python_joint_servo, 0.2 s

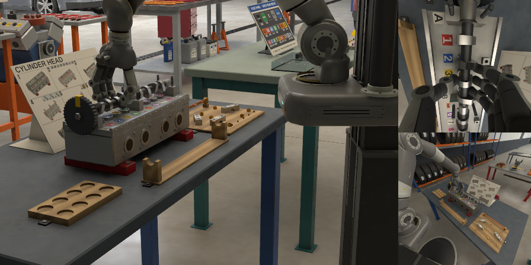R joints 1 31 -13 100 -6 49 -4, 635 -126 184, 11 -5 -99, 89 -44 13, 28, tips 0 -25 175, 30 25 178, 0 26 178, -30 19 178. Torso joints 806. Base. Camera 327 1646 614, 3 -96 -29, -100 -3 -1
arm.servo_j([0.026, 0.541, -0.224, 1.751, -0.100, 0.862, -0.070])
arm.gripper.move(0.028)
arm.move_thumb(0.000, -0.025, 0.175)
arm.move_index(0.030, 0.025, 0.178)
arm.move_middle(0.000, 0.026, 0.178)
arm.move_ring(-0.030, 0.019, 0.178)
torso.move(0.806)
base.move(0.000, 0.000, 0.000)

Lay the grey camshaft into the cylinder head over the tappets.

arm.servo_j([0.026, 0.540, -0.222, 1.760, -0.094, 0.848, -0.067])
arm.gripper.move(0.013)
arm.move_thumb(0.000, 0.010, 0.157)
arm.move_index(0.030, 0.004, 0.170)
arm.move_middle(0.000, 0.005, 0.171)
arm.move_ring(-0.030, 0.003, 0.171)
